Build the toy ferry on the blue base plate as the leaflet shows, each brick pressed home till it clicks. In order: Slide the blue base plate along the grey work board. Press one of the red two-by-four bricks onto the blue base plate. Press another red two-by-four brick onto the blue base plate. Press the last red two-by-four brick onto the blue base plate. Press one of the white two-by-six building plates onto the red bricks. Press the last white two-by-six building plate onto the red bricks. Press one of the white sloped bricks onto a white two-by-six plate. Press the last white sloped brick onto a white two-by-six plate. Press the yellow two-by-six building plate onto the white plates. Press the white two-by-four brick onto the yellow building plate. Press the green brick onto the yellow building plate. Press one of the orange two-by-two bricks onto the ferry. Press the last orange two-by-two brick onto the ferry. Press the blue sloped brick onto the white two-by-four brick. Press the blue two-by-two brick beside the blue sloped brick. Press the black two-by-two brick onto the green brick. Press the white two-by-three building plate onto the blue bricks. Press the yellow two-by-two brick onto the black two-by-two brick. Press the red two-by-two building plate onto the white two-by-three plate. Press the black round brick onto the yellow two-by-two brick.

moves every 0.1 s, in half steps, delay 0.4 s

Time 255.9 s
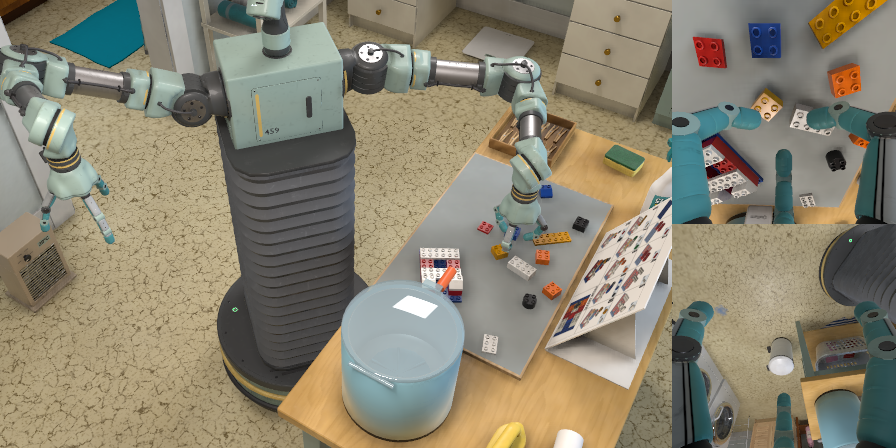C547 R374767515500600500596500527142t500418647i571541647m429541647e338718575 L615833557499600500600501500048t500532633i528484633m473484633e613764626

L591512538499498497500
L560510526
hold
hold
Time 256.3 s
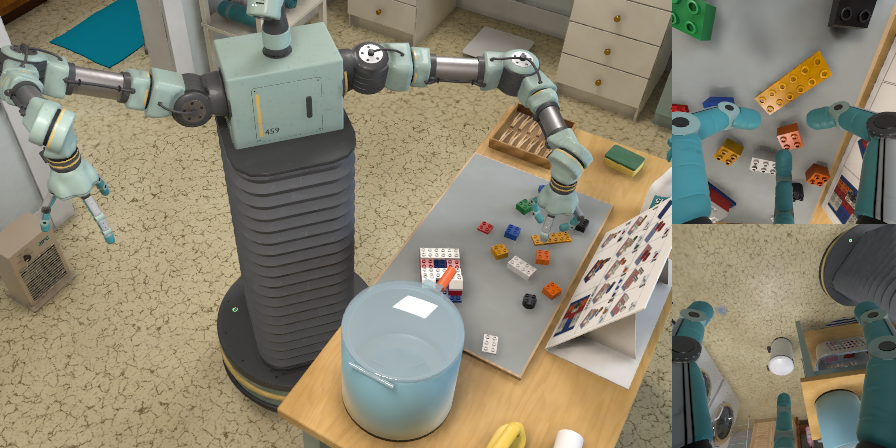C547 R374767515500600500596500527142t500418647i571541647m429541647e338718575 L638835566499600500600501502048t500532633i528484633m473484633e613763631

hold
hold
hold
hold
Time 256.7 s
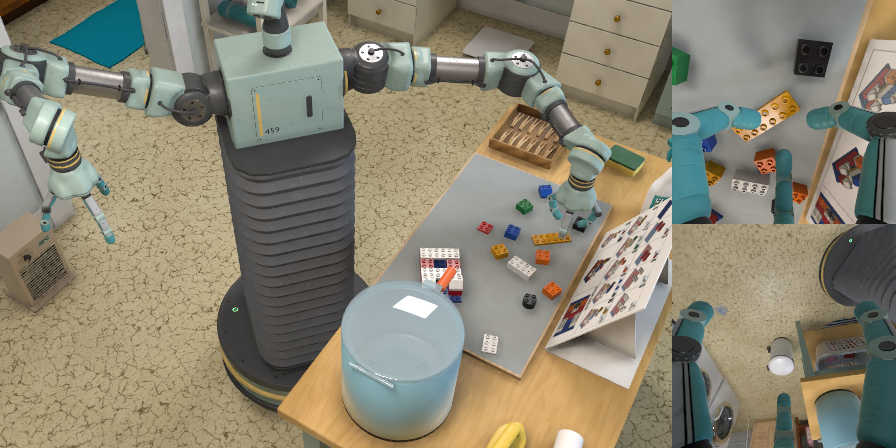C547 R374767515500600500596500527142t500418647i571541647m429541647e338718575 L646837569500600500600500503048t500532633i528484633m473484633e613763630

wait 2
L497524505500490500500t500500501i498501499m501501499
L497550508500480500500t500498500i495503498m505503498
L497562508500480500500t500500501i499501500m501501500
L499552504t500497499i496503499m504503499
L501534503t500500499i499500500m500500501
